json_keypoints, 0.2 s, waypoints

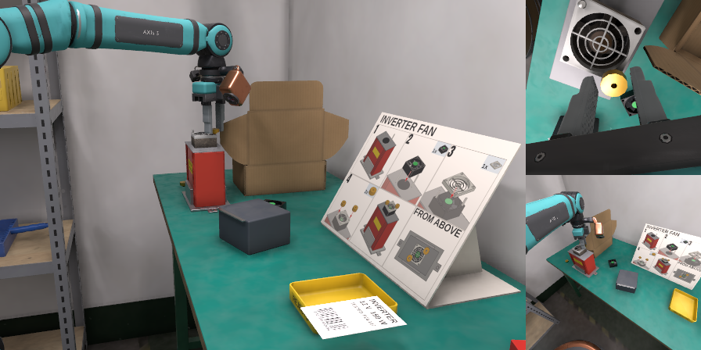R 709 -34 208, 0 0 -100, 99 13 0, 34. Camera -136 -1016 411, 70 67 -25, 69 -72 0
{"arm": {"points": [708.5, -33.4, 327.5, 681.7, -37.1, 207.5, 735.3, -30.1, 207.5]}}

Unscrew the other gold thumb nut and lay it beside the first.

{"arm": {"points": [708.4, -33.1, 327.3, 684.3, -20.8, 207.3, 732.1, -45.9, 207.3]}}
